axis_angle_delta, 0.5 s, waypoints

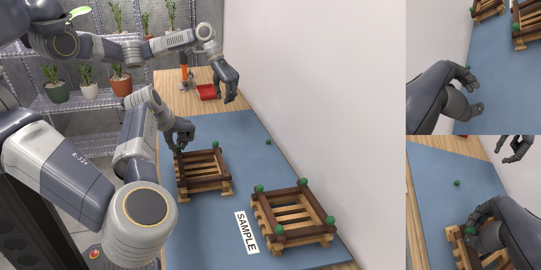R 392 26 103, 0 0 -100, 71 71 0, 11, tips 15 33 125, 24 59 125, 6 59 125, -10 42 56, -22 42 51. L 585 227 147, -1 0 -100, -50 86 0, 27, tips 15 -26 125, 24 -68 125, 7 -67 125, -10 -40 66, -21 -39 60. Base. Camera 373 -596 586, 13 80 -58, 98 -18 -3

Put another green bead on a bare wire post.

right position: 0.0 0.1 1.4; rotation: -0.84 0.37 -0.40 0.1; gripper: 2.7; thumb: 0.0 -0.7 0.0; index: 0.0 0.9 0.0; middle: 0.0 1.0 0.0; ring: 0.0 -0.1 0.2; little: 0.1 -0.3 0.3
left position: 0.0 0.0 0.0; gripper: 2.7; thumb: 0.0 0.0 0.0; index: 0.0 0.0 0.0; middle: 0.0 0.0 0.0; ring: 0.0 0.0 0.0; little: 0.1 0.0 -0.1
base: 0.0 0.0 0.0
